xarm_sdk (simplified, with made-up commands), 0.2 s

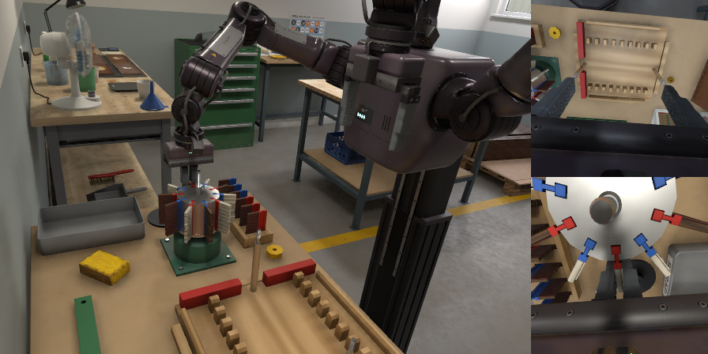R 542 -167 143, 0 0 -100, 100 1 0, 7. L 375 238 424, 0 0 -100, 0 100 0, 110. Base. Camera 812 688 609, -45 -79 -43, -89 46 9
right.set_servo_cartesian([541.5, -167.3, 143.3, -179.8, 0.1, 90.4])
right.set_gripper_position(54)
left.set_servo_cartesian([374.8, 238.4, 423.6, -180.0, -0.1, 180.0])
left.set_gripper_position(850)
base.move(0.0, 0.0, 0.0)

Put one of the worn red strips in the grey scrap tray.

right.set_servo_cartesian([541.9, -167.1, 172.8, -179.9, 0.1, 90.3])
right.set_gripper_position(0)
base.move(0.0, 0.1, 0.0)
